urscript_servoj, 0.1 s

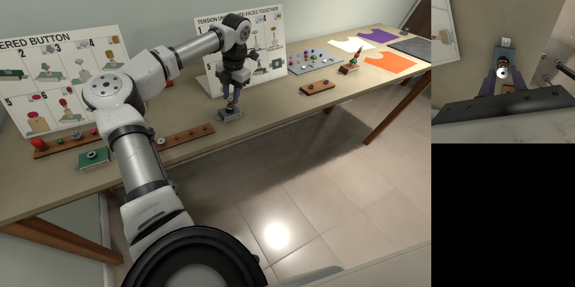R joints -21 103 86 84 78 95 -6, 767 -215 942, 0 0 -100, -85 -53 0, 33. Torso joints 563. Base. Camera 244 -20 1350, 62 -16 -77, -26 -97 0
servoj([-0.3665, 1.7938, 1.5009, 1.4693, 1.3568, 1.6559, -0.1125])
rq_move(179)
set_torso([0.563])
set_base([0.000, 0.000, 0.0000])

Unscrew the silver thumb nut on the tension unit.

servoj([-0.3644, 1.7712, 1.4764, 1.4678, 1.3791, 1.6781, 0.3638])
